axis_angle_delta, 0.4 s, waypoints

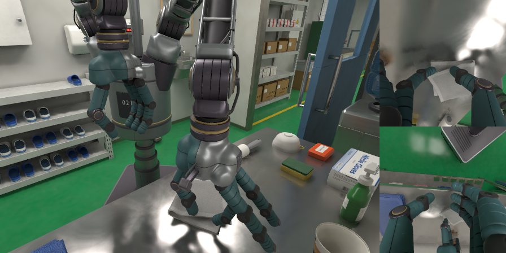R 590 124 205, 0 0 -100, -77 64 0, 49, tips 0 -40 232, 37 38 234, 0 37 234, -37 37 234. L 770 388 52, -2 0 -100, -39 -92 1, 41, tips 0 36 232, 37 -165 206, 0 -33 235, -37 -165 206. Camera 1198 378 493, -91 -7 -42, -8 100 1

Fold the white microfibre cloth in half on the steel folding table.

right position: 0.0 -0.1 0.1; gripper: 5.0; thumb: 0.0 -0.1 0.0; index: 0.0 0.0 0.0; middle: 0.0 0.0 0.0; ring: 0.0 0.0 0.0
left position: -0.1 0.0 -1.0; rotation: 0.29 -0.96 0.05 0.6; gripper: 4.1; thumb: 0.0 0.0 -0.1; index: 0.0 0.0 0.0; middle: 0.0 0.0 0.0; ring: 0.0 0.1 0.0
